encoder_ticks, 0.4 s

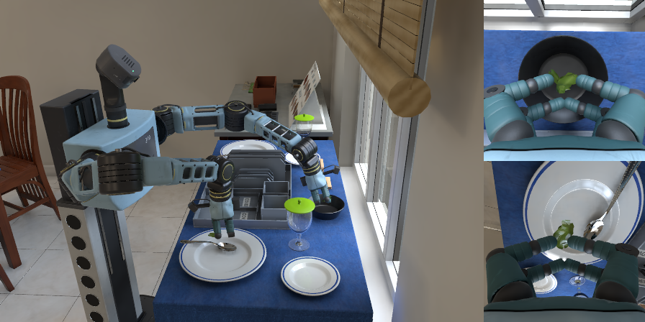R joints 120 33 -121 113 -71 69 133, 417 -106 867, 0 0 -100, -44 90 0, 12, tips 19 -16 108, 19 12 108, -19 7 107, -19 -7 107. L joints 91 32 -106 61 -96 62 -45, 669 259 804, 34 7 -94, 20 -98 0, 26, tips 19 21 109, 19 -21 110, -19 -6 108, -19 7 108. Torso joints 591. Base. Camera 802 -1076 1591, -28 86 -42, 96 29 -4
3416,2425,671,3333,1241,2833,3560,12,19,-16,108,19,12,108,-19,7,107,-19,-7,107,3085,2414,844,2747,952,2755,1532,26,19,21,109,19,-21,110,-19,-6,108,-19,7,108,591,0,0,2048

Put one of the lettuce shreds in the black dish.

3416,2425,671,3333,1241,2833,3560,0,19,-15,108,19,9,107,-19,5,107,-19,-5,107,3085,2414,844,2747,952,2756,1532,53,19,35,117,19,-36,118,-19,-35,118,-19,35,118,591,0,0,2048
